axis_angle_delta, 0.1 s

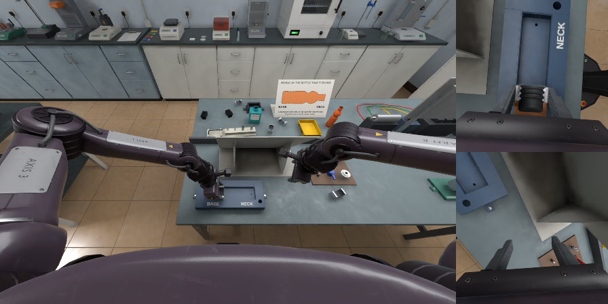R 437 -267 173, 34 -4 -94, 88 -33 33, 70. L 395 30 60, 0 -34 -94, -100 1 0, 55. Base. Head 0 53. Camera 130 -1 719, 59 0 -80, 0 -100 0

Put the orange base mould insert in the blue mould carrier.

right position: 0.0 0.0 0.0
left position: 0.0 0.0 -0.1; gripper: 4.6
base: 0.0 0.0 0.0
head: -0.1 0.0
